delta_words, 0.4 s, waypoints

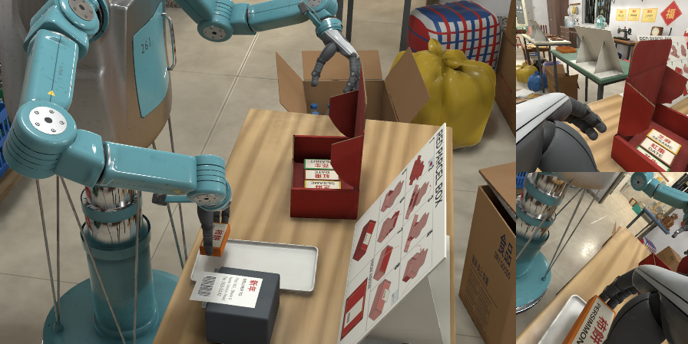R -84 948 1215, 0 100 0, 17 0 98, 75, tips 15 1 125, 21 91 126, 5 91 125. L 171 866 1667, -34 71 -62, -87 0 49, 68, tips 15 -5 124, 21 -88 125, 4 -88 125. Base. Camera 1020, 0 55 83, 100 0 0

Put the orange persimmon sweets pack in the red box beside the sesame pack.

R right 58 up 30 away 45 cw 27 close 15t500512501i500492501m500496500 L right 0 open 1t500500500i500500500m500500500 B500500500
